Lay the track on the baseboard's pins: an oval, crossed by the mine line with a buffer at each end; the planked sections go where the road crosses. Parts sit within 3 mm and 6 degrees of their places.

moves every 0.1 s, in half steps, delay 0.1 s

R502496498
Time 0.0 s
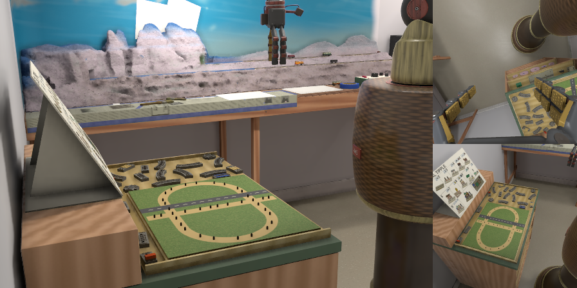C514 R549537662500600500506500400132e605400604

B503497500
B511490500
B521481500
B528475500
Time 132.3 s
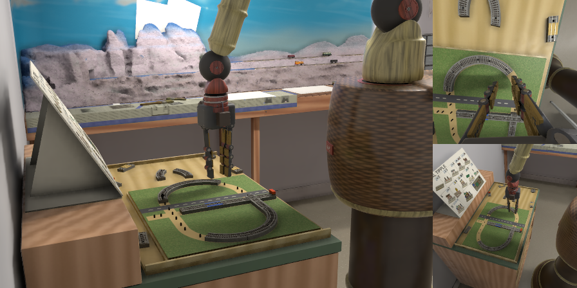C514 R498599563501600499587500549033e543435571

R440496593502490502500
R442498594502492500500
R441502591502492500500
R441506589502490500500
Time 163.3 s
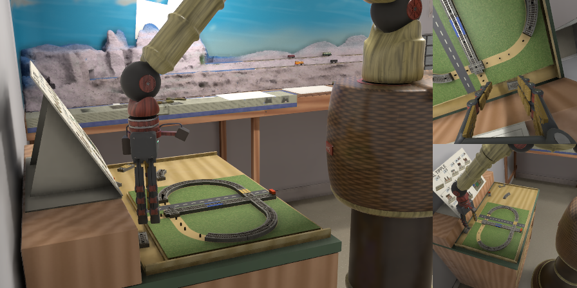C514 R461600492501600501512501401064e532464532

R484524460498476502500
R493524478500484502500
R497518493500492502500
R502508500
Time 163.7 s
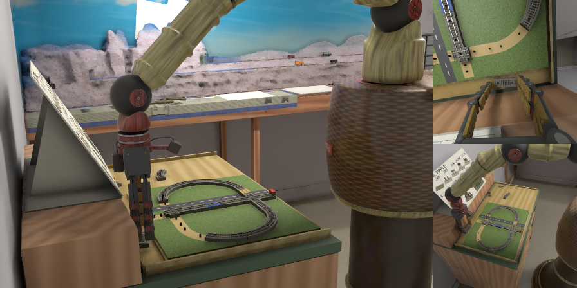C514 R458606486501600501524501403064e531472528

hold
hold
R502498502
R502502502
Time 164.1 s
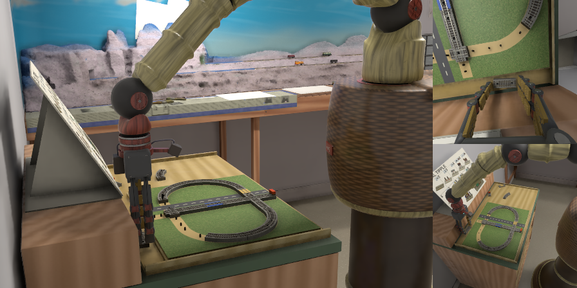C514 R458606486500600501524501403064e531472528

R502506502
R502508502
R502506502
R502504502498500500487
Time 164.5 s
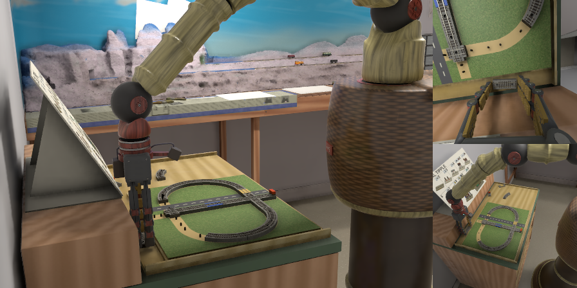C514 R458609486500600501524501403064e530474528

R502502502
hold
hold
hold
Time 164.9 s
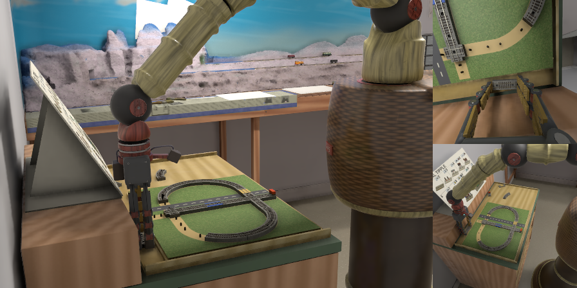C514 R458610486501600500524500403059e530475528

hold
R503488503
R505476503
R515458507500498500490
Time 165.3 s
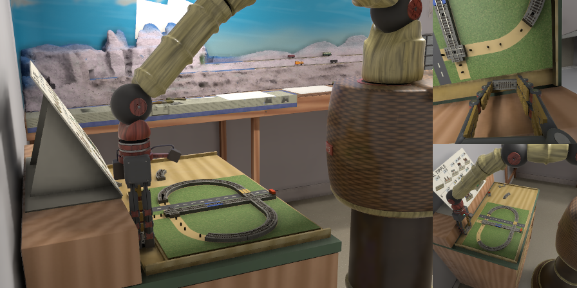C514 R458608486501600500524500403058e530473529

R530448513500496500500
R556452525500494500500
R579464534500494500500
R592480539502492500500
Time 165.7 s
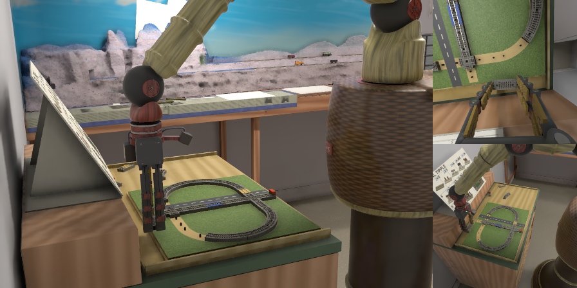C514 R468600490500600500528500404058e536458531

R594492539502492498500
R595502542500492498500
R589508540500492498500
R577514533500494498500
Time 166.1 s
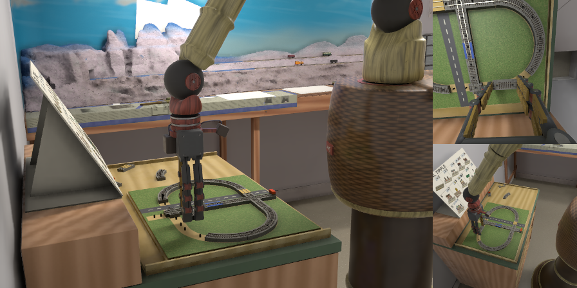C514 R488600498499600500534500406058e544447533

R560522526500496498500
R535524516
R515520507
R505510503
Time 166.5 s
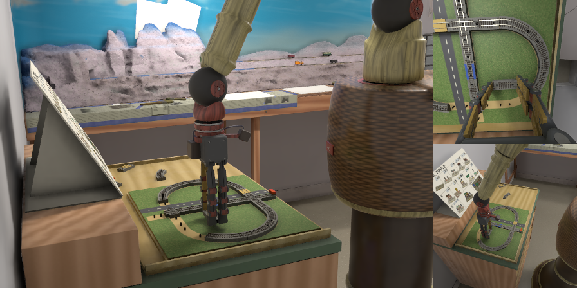C514 R496605502500600500535500406058e545447533

R503500503500498500500
hold
hold
hold
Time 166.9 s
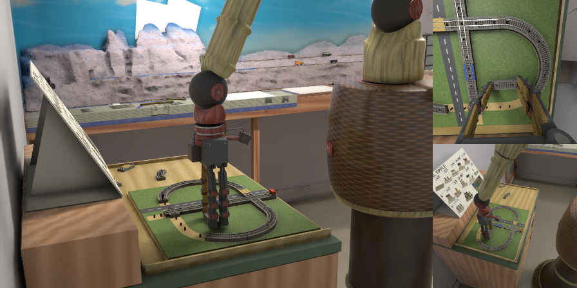C514 R496605502500600500536500407058e545448533

hold
R500498500
R500500500
R500500502498502500500
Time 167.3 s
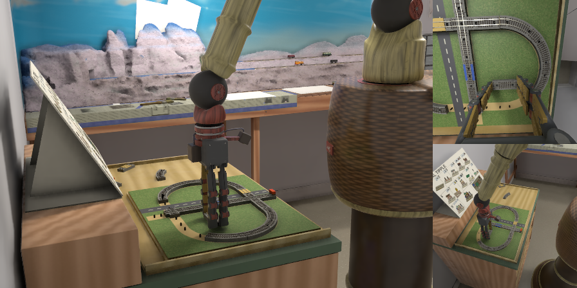C514 R496606502500600500536500407058e545448533

R502502502
R502502502
hold
hold
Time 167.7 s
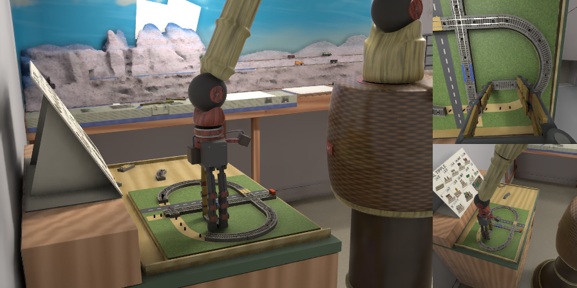C514 R496607502501600500535499406058e545449533

hold
R502496502500500500510
R502496502500500500507
hold
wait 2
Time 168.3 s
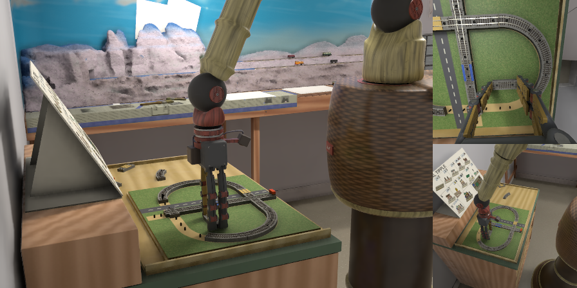C514 R496607502501600500535500406065e544449533

hold
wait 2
R502486502
R502478502
R502472502
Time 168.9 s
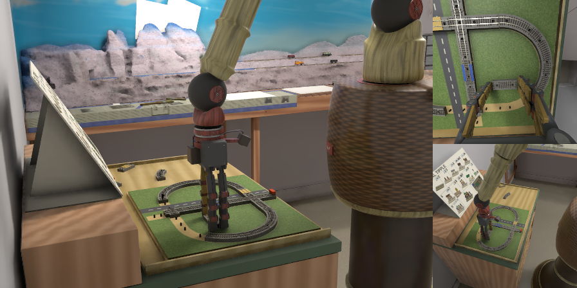C514 R495605502501600500535499406065e545447534

R505476503502496500500
R504482501502478502500
R502490500500454500467
R502496502500426500500
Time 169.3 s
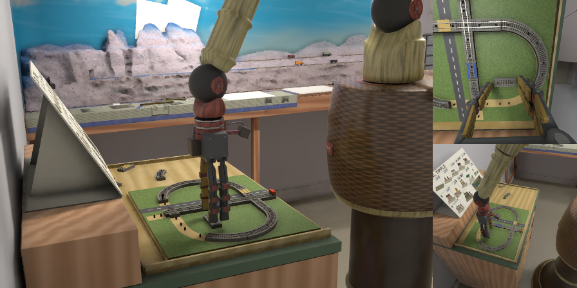C514 R496602502500600500541500409065e546445534

R502498502500406500500
R502498502500394500500
R502496502500392500500
R502496502500392500500
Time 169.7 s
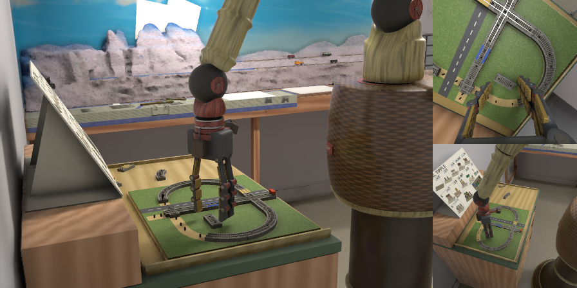C514 R496602502500600500592500460060e546445534

R502496502500398500500
R503500503500422500500
R503504503500448500500
R504504501500468500500
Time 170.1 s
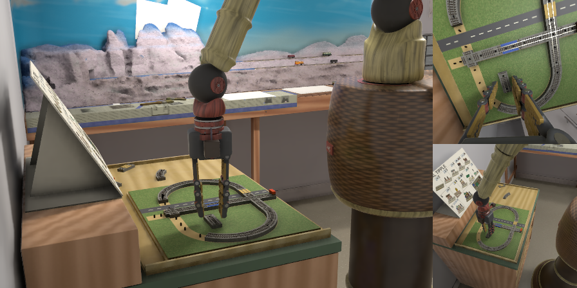C514 R496602502500600501597500523032e546446534

R502502500500480500500
R502498502498490500500
hold
hold
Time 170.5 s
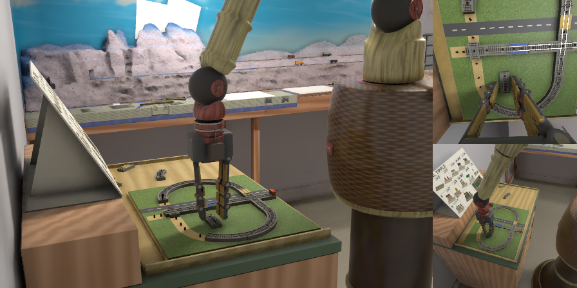C514 R496603502501600500594499535032e546446534

hold
R502498500
R502502500
R502506502
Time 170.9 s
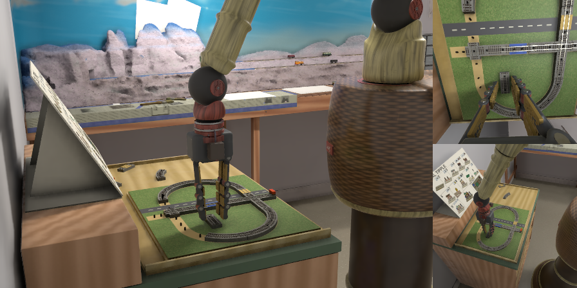C514 R496604501501600500594500535032e546446533

R503508503
R503508503
R503506503500498502483
R502504502
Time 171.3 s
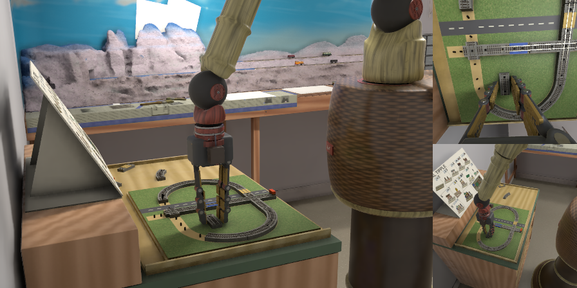C514 R496606502500600500593500536032e545448533

R502500502500500500500
hold
hold
hold
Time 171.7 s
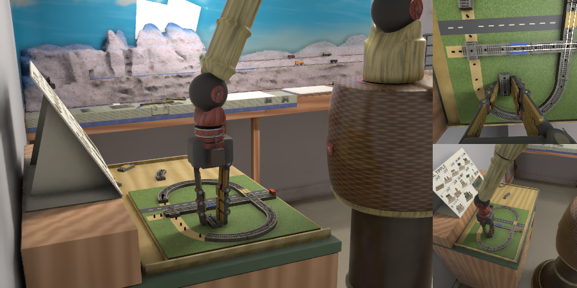C514 R496606502500600500593500536024e545449533

hold
hold
hold
R502488502500500500490
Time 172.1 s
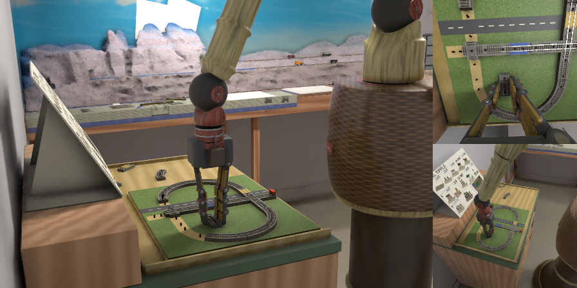C514 R496606502500600500593500536023e545449533

R500478502
R489464504
R474460505
R445468506
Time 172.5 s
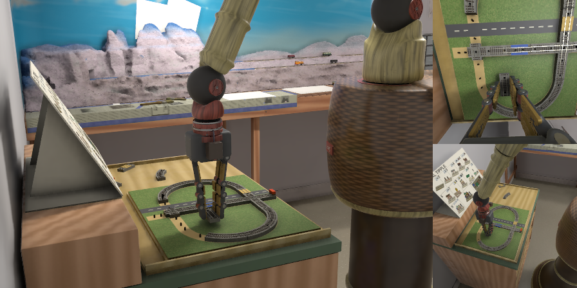C514 R493601502500600500593500536023e545445535

R424484510
R424500510
R441510507
R468514505
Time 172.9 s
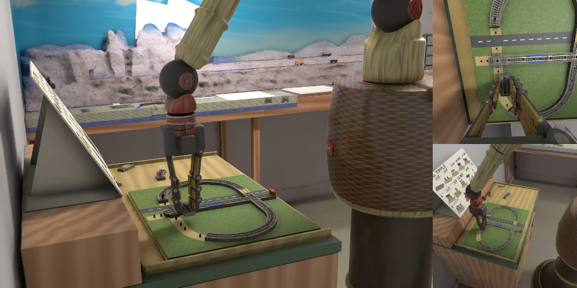C514 R479600503501600500593499536023e540449536

R489512504
hold
hold
R502498502
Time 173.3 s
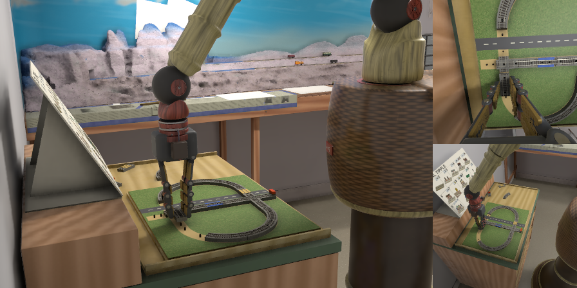C514 R477603503500600500593499536023e537453536

hold
hold
hold
hold
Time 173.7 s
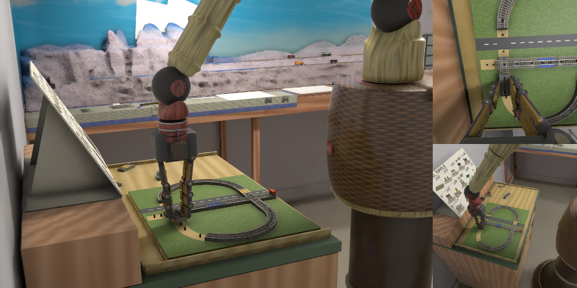C514 R476603504501600500593499536023e537453536

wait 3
R502498500
R502500500
R503502503
R503502503
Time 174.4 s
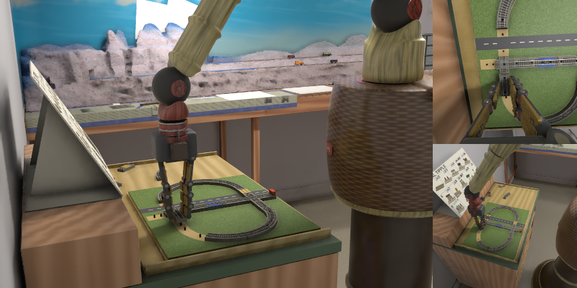C514 R476604503501600500593499536023e537454536

R503504503
R502504502
R502504502
R502506502
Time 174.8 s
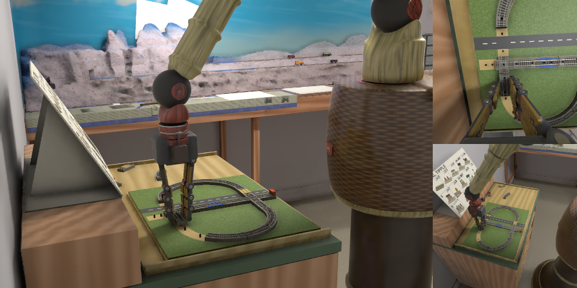C514 R477605503501600500593499536023e537455536

R502506502
hold
hold
hold
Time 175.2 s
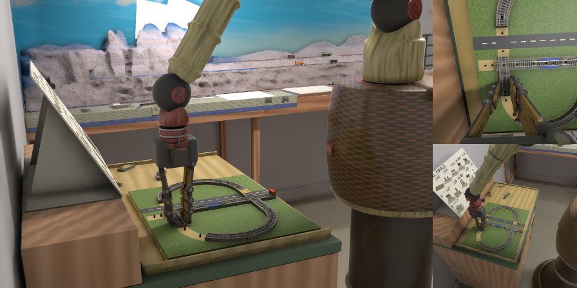C514 R476607504501600500593499536023e536456536

R502496502500500500510
R502496502500500500507
hold
hold
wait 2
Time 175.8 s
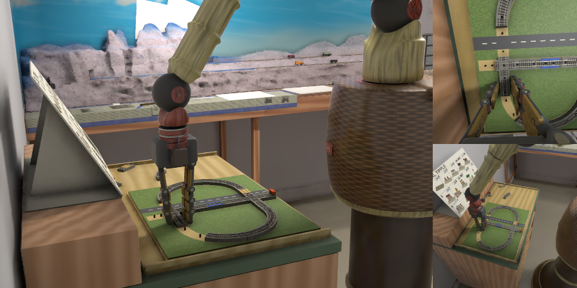C514 R476607504501600500593499536033e536456536

hold
hold
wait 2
R503486503
R501474506
